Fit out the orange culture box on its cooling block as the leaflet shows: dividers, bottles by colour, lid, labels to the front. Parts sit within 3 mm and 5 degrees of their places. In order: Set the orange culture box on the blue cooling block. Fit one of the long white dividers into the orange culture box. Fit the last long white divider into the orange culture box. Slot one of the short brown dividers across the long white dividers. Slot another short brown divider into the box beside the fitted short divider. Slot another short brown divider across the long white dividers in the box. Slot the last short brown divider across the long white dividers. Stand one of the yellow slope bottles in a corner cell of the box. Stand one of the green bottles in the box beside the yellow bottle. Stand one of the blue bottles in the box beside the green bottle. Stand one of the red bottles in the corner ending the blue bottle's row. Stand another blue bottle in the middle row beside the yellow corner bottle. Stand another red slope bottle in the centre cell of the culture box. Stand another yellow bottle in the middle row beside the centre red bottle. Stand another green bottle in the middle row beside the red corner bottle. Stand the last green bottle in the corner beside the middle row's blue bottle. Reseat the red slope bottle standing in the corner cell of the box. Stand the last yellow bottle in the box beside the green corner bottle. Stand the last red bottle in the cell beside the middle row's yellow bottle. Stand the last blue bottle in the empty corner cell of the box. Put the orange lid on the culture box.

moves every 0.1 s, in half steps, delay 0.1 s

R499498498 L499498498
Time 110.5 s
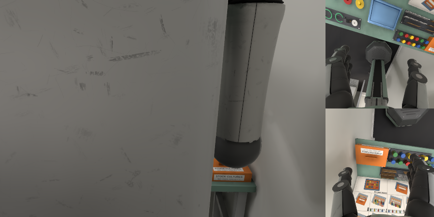C519 R554582440500600500402500481126t500425645i523574647m500574647r477574647e537555357 L453551440499600500598501518126t500576645i523426647m500426647r477426647e392456410

B502503500
B507509500
B515518500
B522527500
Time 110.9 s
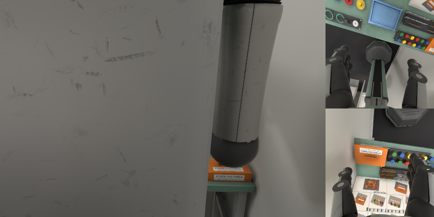C519 R552582441499600500402499481126t500425645i523574647m500574647r477574647e535555358 L452551441499600500598501518126t500576645i523426647m500426647r477426647e390455411

B528535500
B534542500
B538547500
B540550500
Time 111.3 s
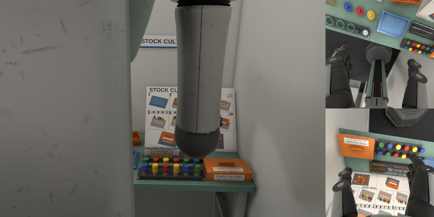C519 R532582452499600500402499481126t500425645i523574647m500574647r477574647e519555367 L432552451499600499598501518126t500576645i523426647m500426647r477426647e374456419

B541551500
B541551500
B539549501
B536546501
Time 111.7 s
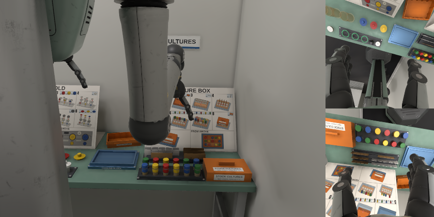C519 R507582465499600500402499481126t500425645i523574647m500574647r477574647e494555380 L407551464499600499598501518126t500576645i523426647m500426647r477426647e349456433

B532540500
B527533500
B521526500
B515518500
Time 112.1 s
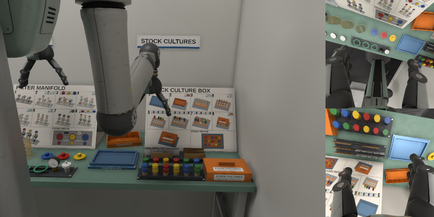C519 R488582475500600500402500481126t500425645i523574647m500574647r477574647e474555390 L388552474500600499598501518126t500576645i523426647m500426647r477426647e329455443

B507508500
hold
hold
hold
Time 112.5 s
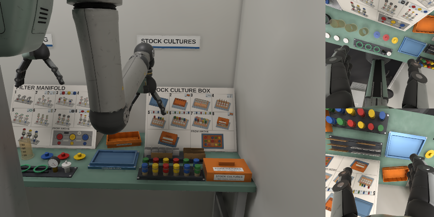C519 R484582477500600500402500481126t500425645i523574647m500574647r477574647e468555393 L384551476499600499598501518126t500576645i523426647m500426647r477426647e323455446

hold
hold
hold
hold
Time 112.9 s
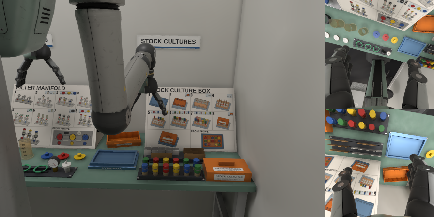C519 R485582477499600500402499481126t500425645i523574647m500574647r477574647e469555393 L385551476499600499598501518126t500576645i523426647m500426647r477426647e324456446

hold
hold
R494506507500502500500
R484514518500508500500
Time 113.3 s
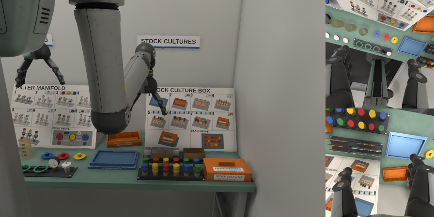C519 R485582477499600500402499482126t500425645i523574647m500574647r477574647e469555393 L385551476499600500598501518126t500576645i523426647m500426647r477426647e323455446

R472522532500526500500
R466528540500542500500
R468530541501554498500
R469528535502558499500
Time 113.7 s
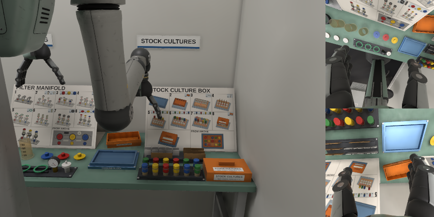C519 R479588485500600499400500505126t500425645i523574647m500574647r477574647e470554398 L385551476499600499598501518126t500576645i523426647m500426647r477426647e323456446

R472526534502558501500
R472526534502558501500
R472526534500560500500
R469526535500560500500
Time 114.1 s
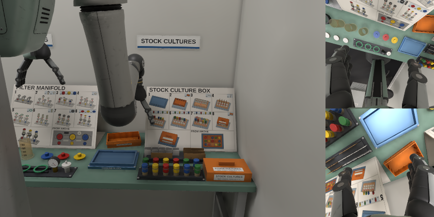C519 R473594493500600500412500547126t500425645i523574647m500574647r477574647e472553403 L385551476499600500598501518126t500576645i523426647m500426647r477426647e323455446

R469524535502558501500
R472526534502558501500
R472526534500560500500
R471526535500558500500
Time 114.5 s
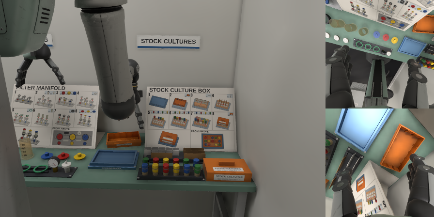C519 R467600501500600499441501581126t500425645i523574647m500574647r477574647e471551411 L385551476499600499598501518126t500576645i523426647m500426647r477426647e323455446

R466530540502556501500
R463536543502552501500
R465550544501534498500
R468562541501514498500
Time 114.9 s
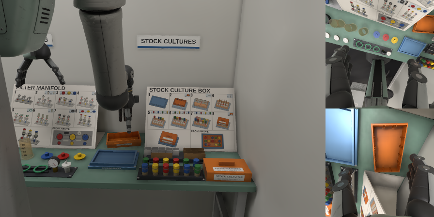C519 R459608510500600499478501598126t500425645i523574647m500574647r477574647e465548421 L385551476499600500598501518126t500576645i523426647m500426647r477426647e323455446

R476552526502502501500
R486534513
R496516501
hold
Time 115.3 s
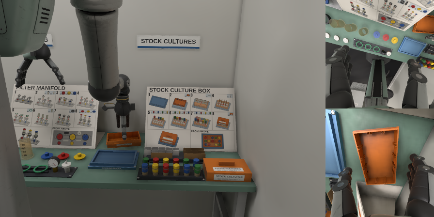C519 R455619516500600499481501598126t500425645i523574647m500574647r477574647e457543429 L385552477499600499598501518126t500576645i523426647m500426647r477426647e323455446

hold
hold
hold
hold
R501496498
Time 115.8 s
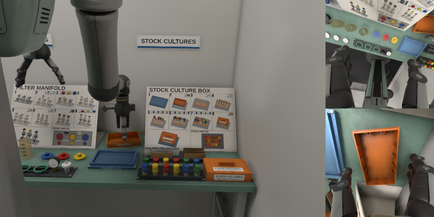C519 R455619516500600499480500598126t500425645i523574647m500574647r477574647e457543428 L385551476499600500598501518126t500576645i523426647m500426647r477426647e323455446

hold
R499496496
R499496496
hold
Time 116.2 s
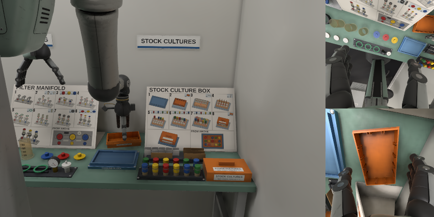C519 R455619516500600500480500598126t500425645i523574647m500574647r477574647e457544428 L385551476499600499598501518126t500576645i523426647m500426647r477426647e323455446

hold
R499510498t500503500i500497500m500497500r500497500
R499520498t500507500i500493500m500493500r500493500
R499524496t500510500i500490500m500490500r500490500
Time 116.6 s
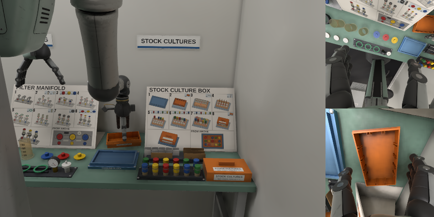C519 R455620515500600499480501598126t500426645i523572647m500572647r477572647e457543428 L385551476499600499598501518126t500576645i523426647m500426647r477426647e323455446

R499522496t500511500i500490500m500490500r500490500
R497514497t500509500i500490500m500490500r500490500
Rt500507500i500489500m500489500r500489500
Rt500506499i500489499m500489499r500489499
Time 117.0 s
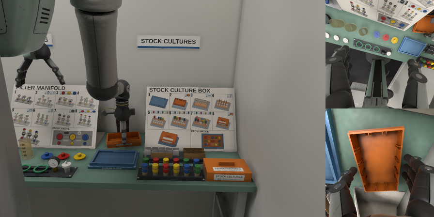C519 R455624515500600499480501598104t500438646i523559647m500559647r477559647e456543429 L385551476499600499598501518126t500576645i523426647m500426647r477426647e323455446

R501498496t500506499i500490499m500490499r500490499
Rt500507500i500496500m500496500r500496500
Rt500499500i500500501m500500501r500500501
Rt500505502i500498501m500498501r500498501
Rt500510502i500494500m500494500r500494500
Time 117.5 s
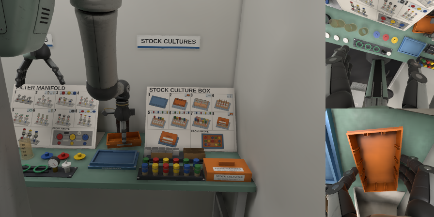C519 R455624515500600499480501598094t500440645i523552647m500552647r477552647e456543429 L385551476499600499598501518126t500576645i523426647m500426647r477426647e323455446

Rt500512502i500493500m500493500r500493500
R499496498t500515501i500490500m500490500r500490500
R499484498t500516500m500490500r500490500
R499470496
R500458492
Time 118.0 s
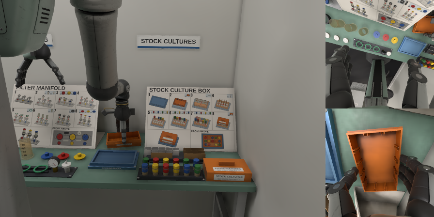C519 R455623515500600499480501598091t500441646i523550647m500550647r477550647e456543429 L385551476499600499598501518126t500576645i523426647m500426647r477426647e323455446

R500454485502502501500t500515501
R498468462500504500500
R495486436500506500500
R494496411500512500500
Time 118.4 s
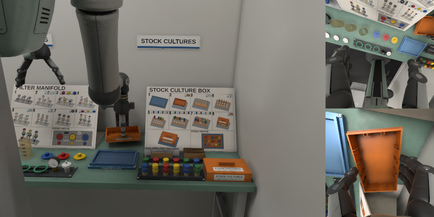C519 R455615512500600500482500598091t500441645i523550647m500550647r477550647e459546423 L385551476499600499598501518126t500576645i523426647m500426647r477426647e323455446

R494498398500518500500
R493498392498520499500
R492498396498520499500
R492500404498516499500e530510432
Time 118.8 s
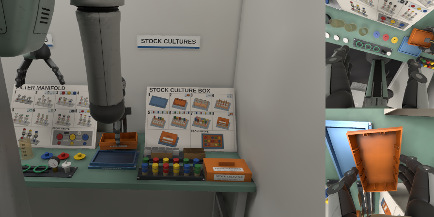C519 R453615491500600500493500600091t500441645i523550647m500550647r477550647e465553404 L385551476499600499598501518126t500576645i523426647m500426647r477426647e323455446

R494502419498510499500e526506445
R497506445498506499500e512504464
R498510470e499502483
R499508489500500500500e492500498
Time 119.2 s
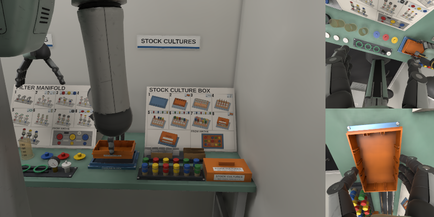C519 R452616474500600500503500600091t500441645i523550647m500550647r477550647e470555390 L385551476499600499598501518126t500576645i523426647m500426647r477426647e323456446

Re495502503
hold
hold
R500506500
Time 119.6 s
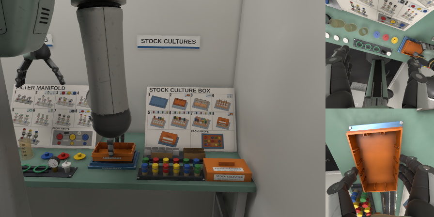C519 R452617473500600500503500600091t500441645i523550647m500550647r477550647e470555389 L385552476499600499598501518126t500576645i523426647m500426647r477426647e324456446

R500514500
R498518499499500502500
R498516499
R499508498500500500500
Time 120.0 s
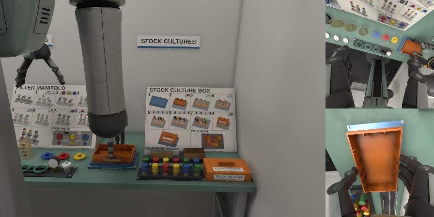C519 R452620473499600499503501600091t500441645i523550647m500550647r477550647e467555389 L385551476499600499598501518126t500576645i523426647m500426647r477426647e323456446

hold
R501498498
hold
Rt500512501i500494500m500493500r500493500
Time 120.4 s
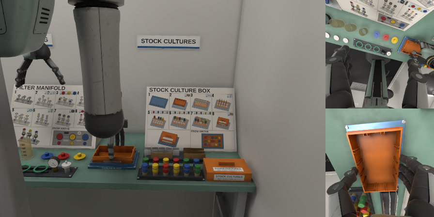C519 R452621473499600499503501600091t500441645i523550647m500550647r477550647e465555389 L385551476499600499598501518126t500576645i523426647m500426647r477426647e323456446

Rt500504501i500498500m500498500r500498500
Rt500499500i500501500m500501500r500501500
R501496498
Ri500501500m500501500r500501500
Rt500499500i500501500m500501500r500501500
R499496498t500497500i500503500m500503500r500503500
R499484498t500494500i500508500m500508500r500508500
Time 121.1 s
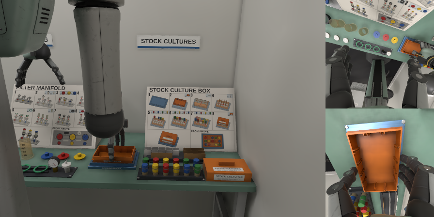C519 R452621473499600499503501600095t500439645i523551647m500551647r477551647e465555389 L385551476499600499598501518126t500576645i523426647m500426647r477426647e323456446

R501470498t500496500i500509500m500509500r500509500
R501462498t500499500
R499466498t500502500
R499478498t500503500
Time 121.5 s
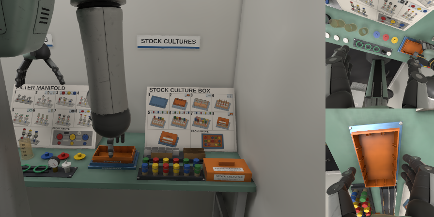C519 R452616473500600499502501600107t500435645i523560647m500560647r477559647e470555390 L385551476499600499598501518126t500576645i523426647m500426647r477426647e323456446

hold
hold
hold
R504498499t500502500i500499500m500499500r500499500
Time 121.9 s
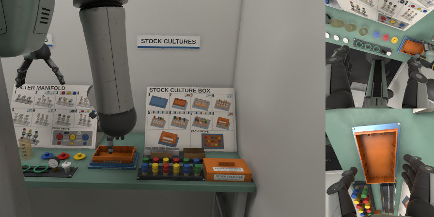C519 R452613473499600499503501600105t500438645i523560647m500560647r477560647e473555390 L385551476499600499598501518126t500576645i523426647m500426647r477426647e323456446

R510498501t500505500i500496500m500495500r500495500
R518498503t500509500i500492500m500492500r500492500
R526498505t500511500i500490500m500489500r500489500
R534498505t500509500i500489500m500489500r500489500
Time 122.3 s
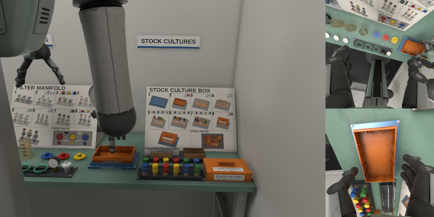C519 R454613474499600499503501600097t500441645i523557647m500557647r477557647e473555390 L385551476499600499598501518126t500576645i523426647m500426647r477426647e323456446

R541498508t500507500i500489500m500488500r500488500
R549500510t500505500i500489500m500488500r500488500
R553498511t500506500i500489500m500488500r500488500
R553498511t500507500i500488500m500488500r500488500
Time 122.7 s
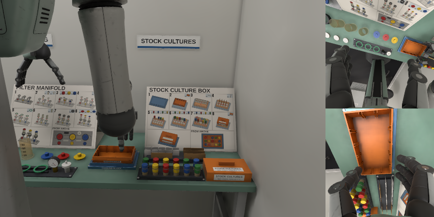C519 R463613476499600499502501600076t500450645i523544647m500543647r477543647e472555391 L385551476499600499598501518126t500576645i523426647m500426647r477426647e323456446

R555498511t500509500i500488500m500488500r500488500
R555498511t500509500i500488500m500488500r500488500
R555498511t500510500i500488500m500488500r500488500
R555498511t500511500i500488500m500488500r500488500
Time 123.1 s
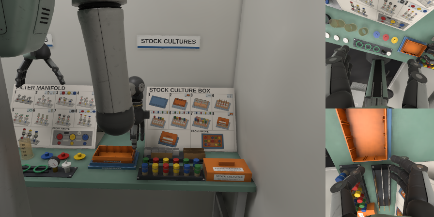C519 R475613479499600499503501600054t500458645i523531647m500530647r477530647e472554393 L385551476499600499598501518126t500576645i523426647m500426647r477426647e323456446

R553498511t500512500i500488500m500488500r500488500
R555496511t500512500i500488500m500489500r500489500
R555496511t500512500i500494500m500494500r500494500
R553498511t500513500i500494500m500496500r500496500
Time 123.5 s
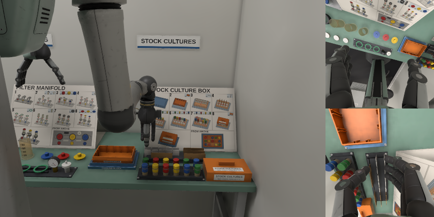C519 R487613482499600499503501600029t500469645i523518647m500516647r477516647e472554396 L385551476499600499598501518126t500576645i523426647m500426647r477426647e323456446

R547498509t500513500
R540500507t500502499i500497499m500498499r500498499
R529502506t500504498i500496499m500496499r500496499
R522508502t500502500i500500499m500499500r500499500
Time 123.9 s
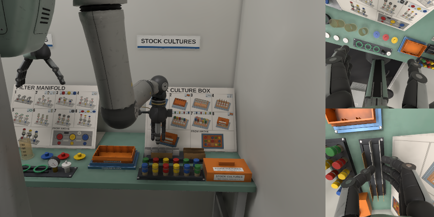C519 R498614484499600499502501600013t500482645i523512647m500512647r477512647e473553401 L385551476499600499598501518126t500576645i523426647m500426647r477426647e323456446

R515512500t500504500i500501500
R504512499
R500508500t500501500i500500501
Rt500504498i500497499m500498499r500498499
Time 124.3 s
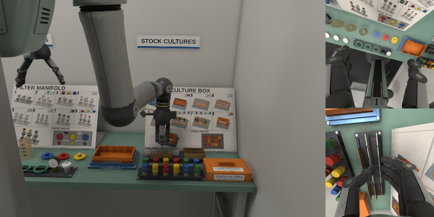C519 R502616485499600499502501600009t500484645i523512646m500511647r477511647e472553403 L385551476499600499598501518126t500576645i523426647m500426647r477426647e323456446

Rt500501500i500500501m500501500r500501500
Rt500502501i500501500
hold
R499500498i500501500
R499512496
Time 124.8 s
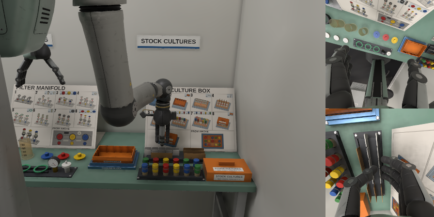C519 R501617485499600499502501600008t500486645i523512647m500512647r477512647e472553403 L385551476499600499598501518126t500576645i523426647m500426647r477426647e323456446

R499524496
R499526498
R499524498502500499500
R499514498
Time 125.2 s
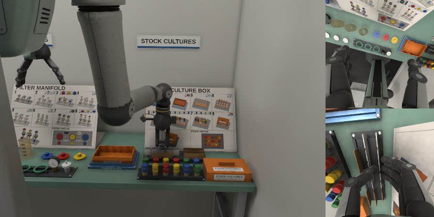C519 R502622485499600499503501600007t500487645i523512647m500512647r477512647e470553404 L385551476499600499598501518126t500576645i523426647m500426647r477426647e323456446

hold
hold
hold
hold
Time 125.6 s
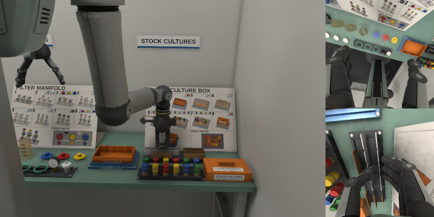C519 R501623485500600500503500600007t500487645i523512647m500512647r477512647e469553404 L385551476499600499598501518126t500576645i523426647m500426647r477426647e323456446

R499498498500502500500t500504500i500496500m500496500r500497500
Rt500506500i500495500m500495500r500495500
R498496499500502500500i500495500m500495500r500495500
R498494499t500505500i500494500m500495500r500495500
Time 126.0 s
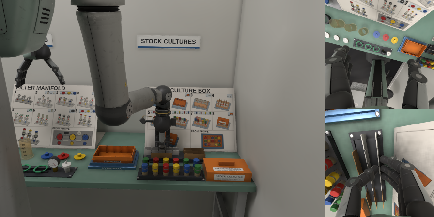C519 R501624485500600500504500600001t500490645i523509647m500509647r477509647e469553404 L385551476499600499598501518126t500576645i523426647m500426647r477426647e323456446

R499484498t500503498i500499499m500499499r500499499
R499470498t500507496i500498498m500497498r500497498
R499452498t500510494i500496497m500496497r500496497
R495442496t500510495m500495498r500495498
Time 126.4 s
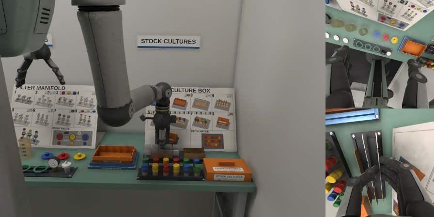C519 R501619485500600500504500600000t500492645i523507646m500507646r477508646e470553403 L385551476499600499598501518126t500576645i523426647m500426647r477426647e323456446

R482452491i500495498
R465468486
R438484476503500503500e498504472
R415494470507500504500m500495498
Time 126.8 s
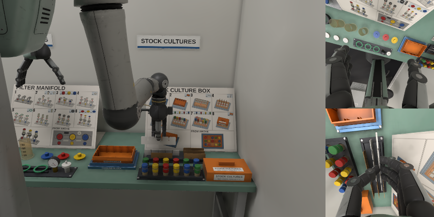C519 R496610483500600500504500600000t500492644i523507646m500507646r477507646e475554399 L385551476499600499598501518126t500576645i523426647m500426647r477426647e323456446

R402498466507498504500
R400498463508498502500
R398500463509500505500
R402500464509500505500
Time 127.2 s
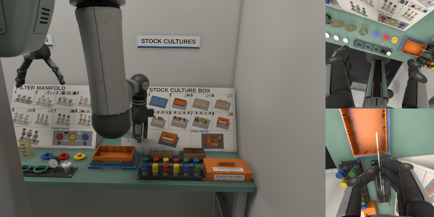C519 R475610476497600506503494600000t500492644i523507646m500507646r477507646e470555388 L385551476499600499598501518126t500576645i523426647m500426647r477426647e323456446

R405498467507500504500
R413500469505498504500
R438502478
R463504485
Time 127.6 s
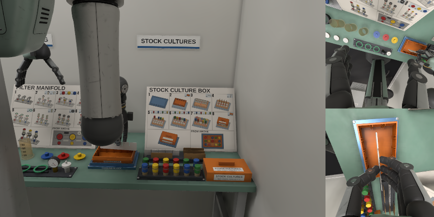C519 R456610469494599511503489599000t500492644i523507646m500507646r477507646e467555378 L385551476499600499598501518126t500576645i523426647m500426647r477426647e324456446

R483502493
hold
hold
R499498498499502502500
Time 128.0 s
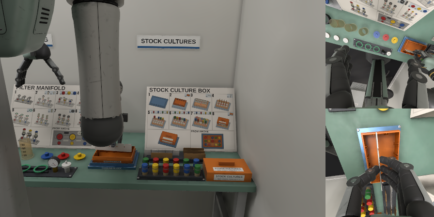C519 R452611468494599511503489599000t500492644i523507646m500507646r477507646e467554377 L385551476499600499598501518126t500576645i523426647m500426647r477426647e324456446

R497500495498502501500
R497506497498500501500
R501512498
R503512497
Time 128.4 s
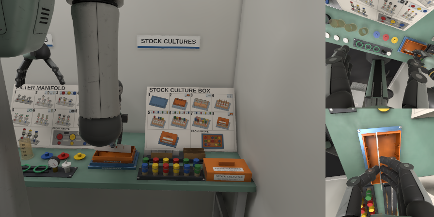C519 R452612468493599510504490599000t500492644i523507646m500507646r477507646e466555377 L385551476499600499598501518126t500576645i523426647m500426647r477426647e323456446

R505508497501500498500
R502506499499500496500
R501510498500500492500
R499518498500500492500
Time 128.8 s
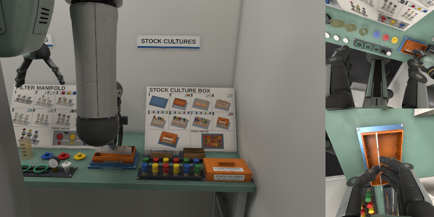C519 R452614468495599510503491599000t500492644i523507646m500507646r477507646e465555377 L385551476499600500598501518126t500576645i523426647m500426647r477426647e323456446

R497524497500500494500
R496526499
R497526497i500496499m500494498r500494497
R499516498
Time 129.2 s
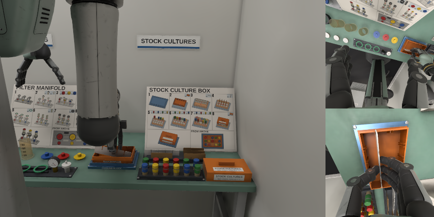C519 R452619468499600510503490599000t500493644i523507646m500507646r477508646e464555378 L385551476499600500598501518126t500576645i523426647m500426647r477426647e323456446

hold
hold
R501500498
R501500498501500498500
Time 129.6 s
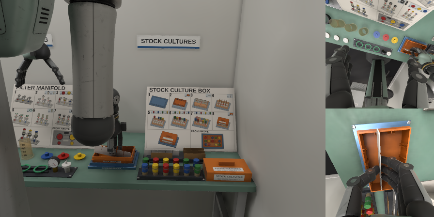C519 R452621468499600510503490599000t500493644i523508647m500507646r477507646e462554377 L385551476499600499598501518126t500576645i523426647m500426647r477426647e323456446

R498494499501498496500
R496486499500496492500
R493478502501496488500
R494478500500498485500t500508497i500494497m500494497r500495498
